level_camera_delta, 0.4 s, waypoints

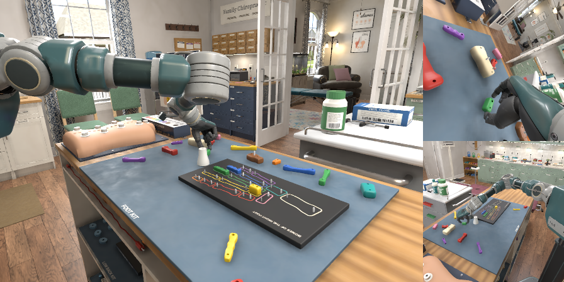R -30 326 941, 25 96 -10, 40 0 92, 23, tips 15 20 125, 15 72 126, 7 44 74, -10 40 66, -21 39 60. Base. Camera 362, -1 30 95, 100 4 0

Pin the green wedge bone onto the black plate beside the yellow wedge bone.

R500505500499500501480t500506500i500492500m500500500r500500499l500500500 B500500500
